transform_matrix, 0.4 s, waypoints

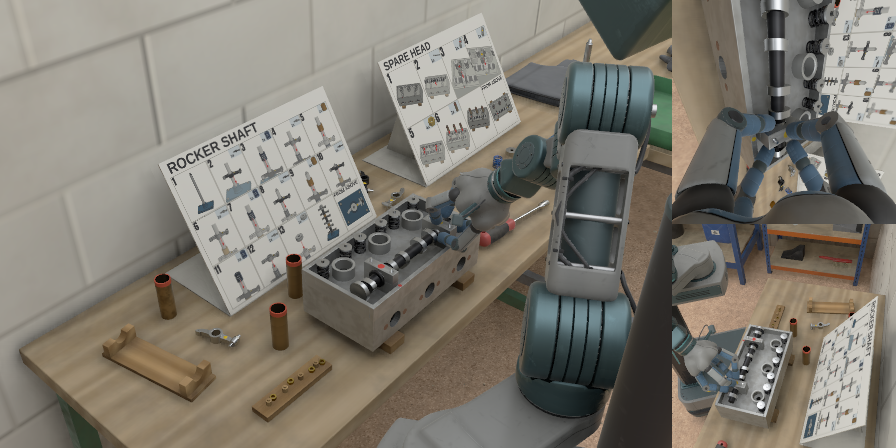R 129 -563 144, 55 -38 -74, 10 -86 51, 28, tips 0 -29 157, 17 0 153, 0 17 153, -32 0 158. Base. Camera 72 556 908, 19 -80 -57, -98 -22 -1
matrix: 0.830 0.097 0.550 0.129 0.352 -0.856 -0.379 -0.563 0.434 0.508 -0.744 0.144; gripper: 0.028; thumb: 0.000 -0.029 0.157; index: 0.017 0.000 0.153; middle: 0.000 0.017 0.153; ring: -0.032 0.000 0.158
base: 0.000 0.000 0.000

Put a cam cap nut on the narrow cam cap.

matrix: 0.829 0.097 0.550 0.129 0.352 -0.856 -0.379 -0.562 0.434 0.508 -0.744 0.145; gripper: 0.047; thumb: 0.000 -0.034 0.158; index: 0.033 0.000 0.157; middle: 0.000 0.033 0.158; ring: -0.034 0.000 0.158
